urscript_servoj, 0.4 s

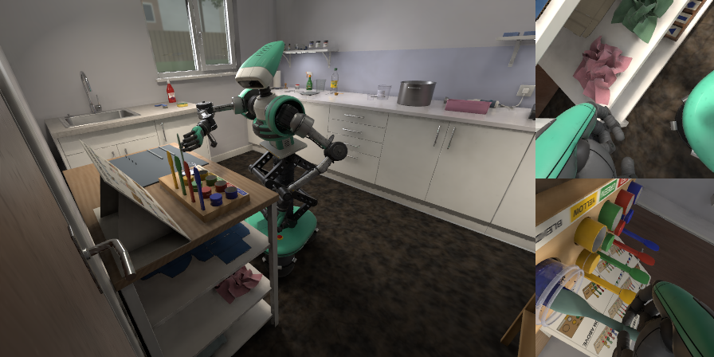R joints 100 11 -89 97 15 -43 -6, 591 203 1003, 96 11 -24, -12 99 -1, 1, tips 17 34 106, 19 56 108, 7 44 64, -10 43 56, -22 42 51. L joints -42 28 9 118 25 -52 7, 173 334 515, -43 0 -90, -90 0 43, 12, tips 17 -28 107, 18 -67 108, 6 -43 74, -10 -40 66, -22 -39 59. Torso joints 167. Base. Camera 669 1226 1347, -38 -80 -46, -90 44 -3
servoj([1.7404, 0.1929, -1.5450, 1.6939, 0.2608, -0.7502, -0.1092]) # right
rq_move(251) # right
set_thumb([0.017, 0.034, 0.106]) # right
set_index([0.019, 0.056, 0.108]) # right
set_middle([0.007, 0.044, 0.064]) # right
set_ring([-0.010, 0.043, 0.056]) # right
set_little([-0.022, 0.042, 0.051]) # right
servoj([-0.7401, 0.4954, 0.1657, 2.0513, 0.4385, -0.9061, 0.1184]) # left
rq_move(223) # left
set_thumb([0.017, -0.028, 0.107]) # left
set_index([0.018, -0.067, 0.108]) # left
set_middle([0.006, -0.043, 0.074]) # left
set_ring([-0.010, -0.040, 0.066]) # left
set_little([-0.022, -0.039, 0.059]) # left
set_torso([0.167])
set_base([0.000, 0.000, 0.0000])

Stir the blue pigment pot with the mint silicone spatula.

servoj([1.7265, 0.2323, -1.5363, 1.7958, 0.2408, -0.8111, -0.0974]) # right
rq_move(255) # right
set_thumb([0.017, 0.037, 0.104]) # right
set_index([0.020, 0.051, 0.105]) # right
set_ring([-0.010, 0.043, 0.057]) # right
set_little([-0.021, 0.042, 0.051]) # right
servoj([-0.7390, 0.4960, 0.1654, 2.0501, 0.4397, -0.9063, 0.1180]) # left
set_index([0.017, -0.067, 0.108]) # left
set_little([-0.021, -0.039, 0.059]) # left
set_base([0.000, 0.000, -0.0005])
